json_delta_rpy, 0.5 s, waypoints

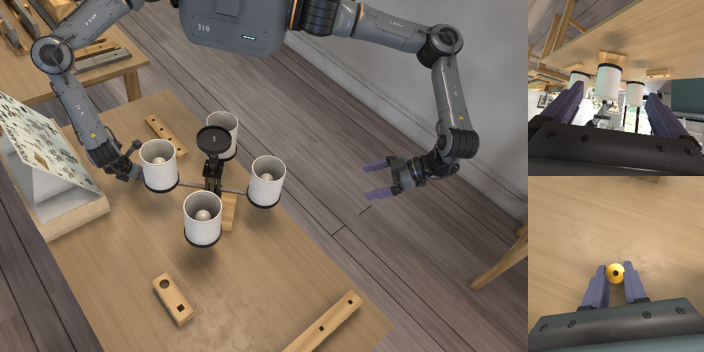R 266 -271 26, -49 8 -87, 17 99 0, 25. L 312 499 310, 7 -78 -62, 100 9 0, 94. Base. Camera 1064 212 1145, -63 -2 -77, -18 98 12

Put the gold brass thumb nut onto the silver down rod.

{"right": {"position": {"x": 0.0, "y": 0.0, "z": 110.0}, "rotation": {"roll": 0.0, "pitch": -0.1, "yaw": 0.0}, "grip": 0.00}, "left": {"position": {"x": -0.2, "y": -0.2, "z": -0.5}, "rotation": {"roll": 0.0, "pitch": -0.1, "yaw": -0.1}}, "base": {"forward": -0.3, "left": 0.3, "turn_left": 0.0}}
